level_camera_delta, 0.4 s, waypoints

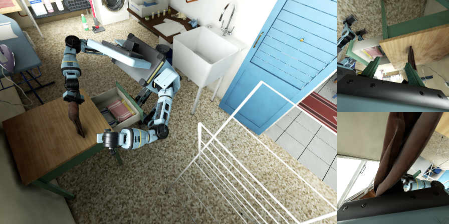R -484 869 596, 32 15 -93, 60 73 33, 8. L -282 914 462, -38 79 49, -92 -26 -29, 69. Base. Camera 1806, 8 81 59, 100 -10 0

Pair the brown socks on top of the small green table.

R500504500491494531501 L500500500 B500500500
